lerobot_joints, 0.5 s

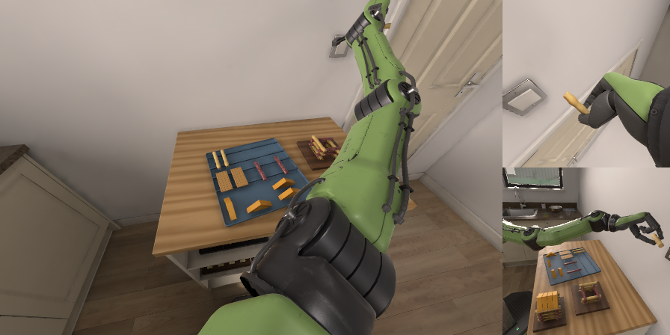R joints 28 95 43 -38 47, 236 -957 449, -13 -87 -48, 24 -49 84, 4, tips 15 32 124, 16 59 126, 7 44 68, -10 41 60. Torso joints 656. Base. Head -52 46. Camera 99 -64 532, 43 -55 -72, -79 -61 0
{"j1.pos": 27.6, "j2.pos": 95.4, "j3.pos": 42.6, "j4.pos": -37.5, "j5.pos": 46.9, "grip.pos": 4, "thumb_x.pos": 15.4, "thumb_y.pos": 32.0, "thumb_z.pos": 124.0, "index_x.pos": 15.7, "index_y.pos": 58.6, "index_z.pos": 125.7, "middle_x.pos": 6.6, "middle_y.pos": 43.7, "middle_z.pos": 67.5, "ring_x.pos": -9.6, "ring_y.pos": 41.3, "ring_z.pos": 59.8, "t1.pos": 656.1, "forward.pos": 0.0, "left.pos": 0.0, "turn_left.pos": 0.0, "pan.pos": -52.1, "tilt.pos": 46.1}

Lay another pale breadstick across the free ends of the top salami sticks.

{"j1.pos": 35.7, "j2.pos": 92.0, "j3.pos": 41.8, "j4.pos": -56.0, "j5.pos": 43.5, "grip.pos": 0, "thumb_x.pos": 15.1, "thumb_y.pos": 37.2, "thumb_z.pos": 122.4, "index_x.pos": 16.5, "index_y.pos": 54.3, "index_z.pos": 123.9, "middle_x.pos": 6.5, "middle_y.pos": 43.6, "middle_z.pos": 67.3, "ring_x.pos": -9.6, "ring_y.pos": 40.8, "ring_z.pos": 60.1, "t1.pos": 656.1, "forward.pos": 0.0, "left.pos": 0.0, "turn_left.pos": 0.0, "pan.pos": -52.0, "tilt.pos": 46.2}
